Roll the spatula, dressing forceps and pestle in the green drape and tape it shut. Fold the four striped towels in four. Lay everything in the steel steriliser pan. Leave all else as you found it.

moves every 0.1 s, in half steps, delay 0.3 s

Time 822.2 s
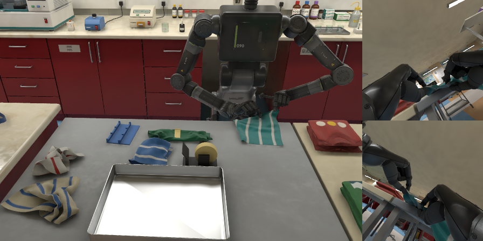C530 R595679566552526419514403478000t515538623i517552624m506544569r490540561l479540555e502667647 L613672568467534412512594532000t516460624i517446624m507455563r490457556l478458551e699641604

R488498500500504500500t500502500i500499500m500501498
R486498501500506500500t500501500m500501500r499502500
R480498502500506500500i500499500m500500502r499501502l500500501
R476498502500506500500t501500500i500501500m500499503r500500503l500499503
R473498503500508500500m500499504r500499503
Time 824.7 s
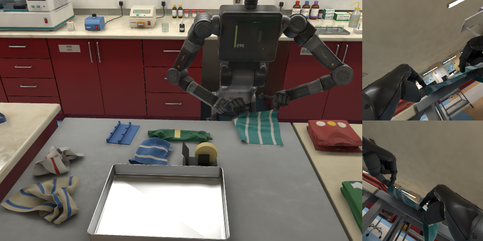C530 R579678569538526411510403476002t515534625i516558626m506544574r490541565l478539559e497662656 L613672568467534412512594532000t516460624i517446624m507455563r490457556l478458551e699641604

R480498502503508499500
R477500503503510499500
R475500504504510500500
R475498504503512502500
R475498504502512501500
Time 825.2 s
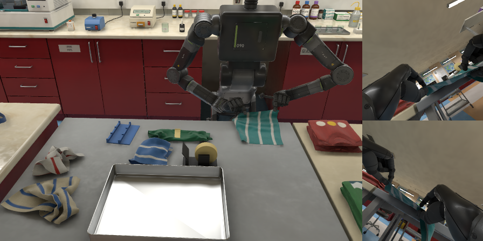C530 R576678569533527410509404474001t515534625i516558626m506544574r490541565l478539559e496661660 L613672568467534412512594532000t516460624i517446624m507455563r490457556l478458551e699641604

R475500504502512501500
R475500504503510499500
R473498503503510499500
R475498504502512501500
R473498503502512501500
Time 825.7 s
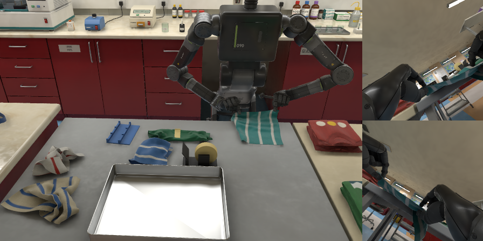C530 R570678570525529408508404472001t515534625i516558626m506544574r490541565l478539559e496660664 L613672568467534412512594532000t516460624i517446624m507455563r490457556l478458551e699641604

R475498504502510501500
R474498501503510499500
R474498501504508500500
R474498501504508500500
R476498502503506502500
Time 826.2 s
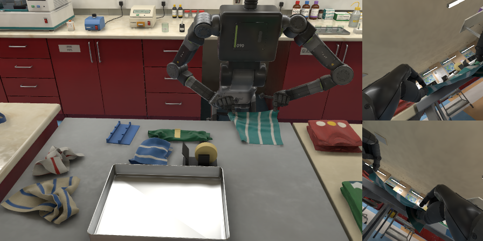C530 R563678572517531406505405470001t515534625i516558626m506544574r490541565l478539559e496658668 L613672568467534412512594532000t516460624i517446624m507455563r490457556l478458551e699641604

R480498502503506499500
R486498501503504499500
R489500498502504501500
R494500499
hold
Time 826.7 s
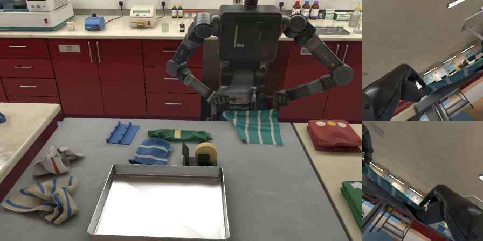C530 R557678572511534407504406466001t515535625i516558626m506544574r490541565l478539559e495656672 L613672568467534412512594532000t516460624i517446624m507455563r490457556l478458551e699641604

hold
hold
R494498503501502498500
R487498506499504497500e492494502
R486498508498506499500
R486498508
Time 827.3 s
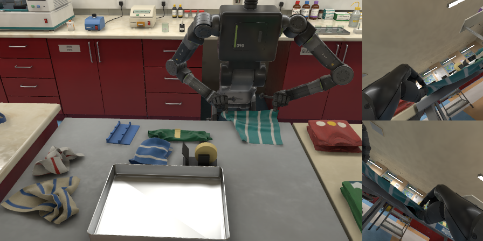C530 R556678573509535407504406466001t515535625i516558626m506544574r490541565l478539559e495655673 L613672568468534412512594532000t516460624i517446624m507455563r490457556l478458551e699641604

R486498508500506500500
R486498508
R492498507
hold
hold
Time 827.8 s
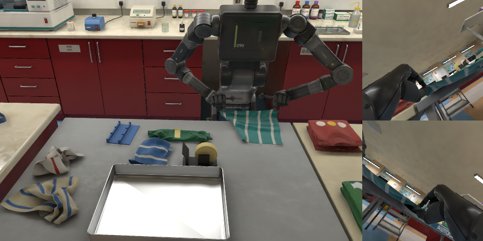C530 R553677575506534406502406466001t515535625i516558626m506544574r490541565l478539559e494654674 L613672568468534412512594532000t516460624i517446624m507455563r490457556l478458551e699641604

Rt500502500i500499500
Rt501506498i501495498m500500499
Rt500503500i500497500m499500500
R498500499t500504500i500496500
hold
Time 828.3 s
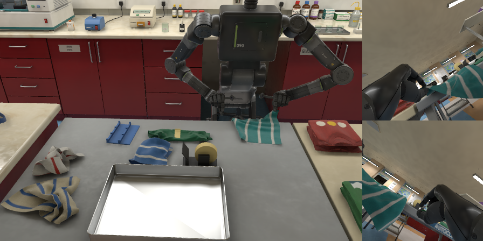C530 R552677576505534406501406466000t515536625i516558626m506543574r490541565l478539559e493653675 L613672568467534412512594532000t516460624i517446624m507455563r490457556l478458551e699641604

Rt500504500i501496500
R500500500t500502499i500498499m501500500
Rt500507498i501492498m501500498r500500499l501500499
Rt501512496i502487496m501500497r500500497l501500497
Rt500505499i501495499m500500497
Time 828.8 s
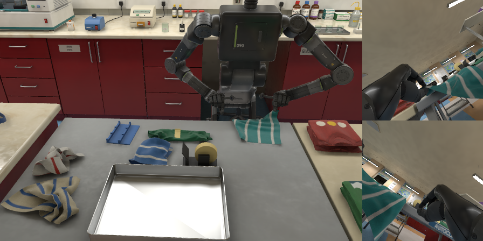C530 R552677576505534406501406466000t515540624i516554626m505543574r490541565l478539559e493653675 L613672568467534412512594532000t516460624i517446624m507455563r490457556l478458551e699641604

Ri501495498m500500497r500500497l500500498
Rm500500497r500500497l500500498
Rm500500497r500501498l500501498
hold
hold
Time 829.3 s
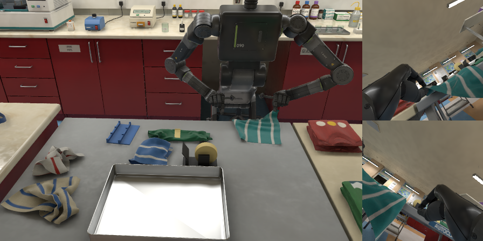C530 R552677576505534406501406466000t515541625i517552626m506544571r490541562l479540556e493653675 L613672568468534412512594532000t516460624i517446624m507455563r490457556l478458551e699641604

Ri501496499
Rt501504498
hold
hold
Rt500504499
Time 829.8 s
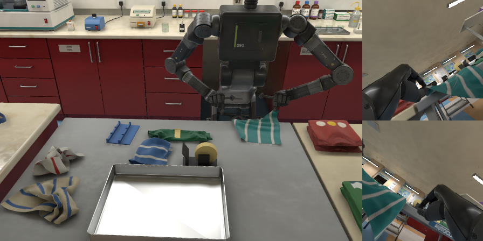C530 R552677576505534406501406466000t515541624i517552626m506544568r490541560l479541555e493653675 L613672568468534412512594532000t516460624i517446624m507455563r490457556l478458551e699641604

hold
hold
hold
hold
Rt500504498
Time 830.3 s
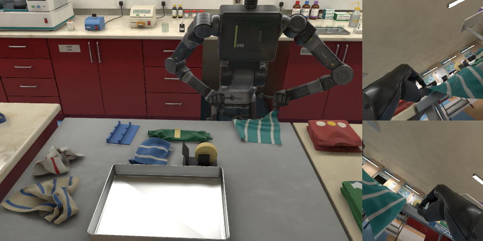C530 R552677576505534406501406466000t515541624i517552626m506544568r490541560l479541555e493653675 L613672568468534412512594532000t516460624i517446624m507455563r490457556l478458551e699641604

hold
Rt500503499i500497499m500500501
R502500501500498500500t500501499i500499499m500500502r500500502l500500501
R506500506500494500500t500497500i499504500m500500505l500500502
R510502510498488499500t500494500i499507500m500500506r500501503
